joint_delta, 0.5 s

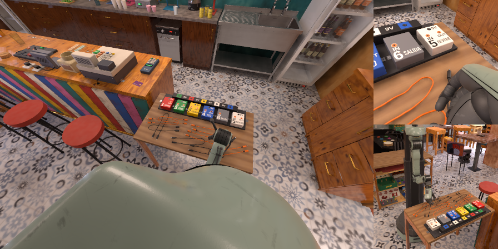R joints -13 -3 125 -3 -94 55, 504 133 76, -2 46 -89, 81 -51 -28, 12, tips 22 34 129, 23 77 131, 8 52 90, -14 48 79. Torso joints 669. Base. Head 38 57. Camera 86 43 817, 44 34 -84, 61 -79 0

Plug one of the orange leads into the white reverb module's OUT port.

R491500497495506503499t500501500i500501500m499500500r501500500 B500500500 E499500
